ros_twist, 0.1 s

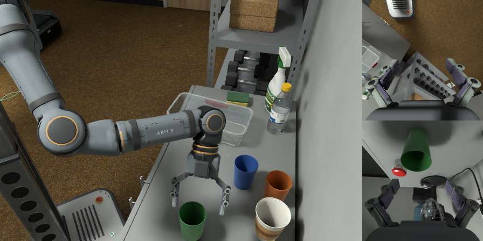R 341 -609 1025, -36 -43 -83, 77 -64 0, 106. L 402 337 1341, 0 0 -100, 0 100 0, 106. Camera 119 -948 1678, 35 67 -66, 88 -47 -1

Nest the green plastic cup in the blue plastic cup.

right_twist: {linear: {x: -0.008, y: 0.033, z: -0.030}, angular: {x: 0.00, y: 0.00, z: 0.00}}
right_gripper: {position: 0.090}
left_twist: {linear: {x: 0.000, y: 0.000, z: 0.000}, angular: {x: 0.00, y: 0.00, z: 0.00}}
left_gripper: {position: 0.106}
